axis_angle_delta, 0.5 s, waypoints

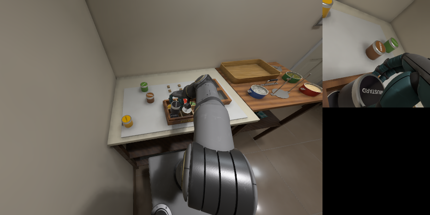R 375 -1 138, 0 0 -100, 83 56 0, 50, tips 12 7 104, 20 70 105, 5 70 105. Base. Camera 14 146 587, 62 -11 -78, -18 -98 0

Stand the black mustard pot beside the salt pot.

position: 0.1 0.0 -2.9; rotation: -0.74 -0.29 0.61 0.1; gripper: 3.6; thumb: 0.1 1.7 -0.2; index: -0.1 -0.9 -0.1; middle: 0.0 -0.8 -0.2
base: 0.0 0.0 0.0
